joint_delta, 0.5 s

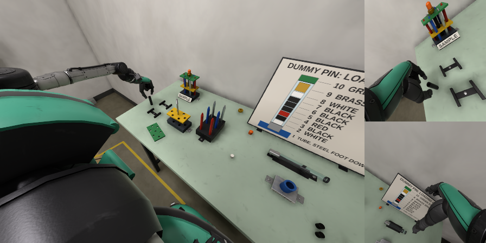R joints 122 25 -78 72 -100 95 -134, 564 -88 1314, 0 0 -100, 100 0 0, 96, tips 15 -12 123, 21 106 124, 4 106 125, -13 107 122, -28 104 102. L joints 84 95 -94 82 103 -39 -15, 443 611 928, 1 0 -100, -100 -7 -1, 18, tips 15 -23 124, 16 -70 125, 6 -43 75, -10 -40 66, -21 -39 60. Torso joints 286. Base. Head 39 43. Camera 100 52 1340, 51 45 -73, 62 -78 -5

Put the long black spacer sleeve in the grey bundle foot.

L485491485491515530489501t500501500i500500500m500500500r500499500l500501500 B500500500
